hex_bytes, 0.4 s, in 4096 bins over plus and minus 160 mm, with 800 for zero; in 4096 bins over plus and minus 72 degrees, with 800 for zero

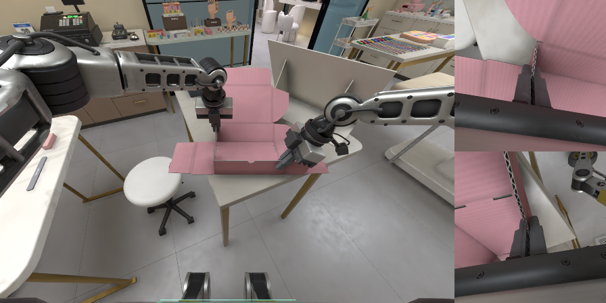R 159 378 282, -40 92 0, 0 0 -100, 3. L -39 370 439, 0 98 19, 100 0 0, 2. Base. Head 0 49. Camera 435, 0 75 66, 100 0 0

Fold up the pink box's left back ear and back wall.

800800800800800800FFF6BE7FD7D280BA95802FFF800800800800800
